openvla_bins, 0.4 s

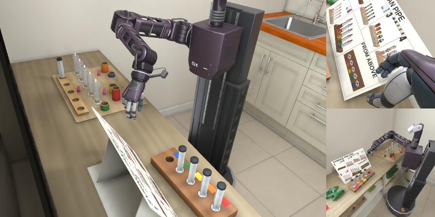R -97 15 969, -6 83 56, -39 50 -78, 39, tips 12 13 104, 20 65 105, 5 66 105, -8 34 55, -18 33 50. Base. Camera 765, 6 -82 -56

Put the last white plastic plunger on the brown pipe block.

58 115 128 129 110 116 124 128 128 128 128 128 128 128 128 128 128 128 128 128 128 128 128 128 128
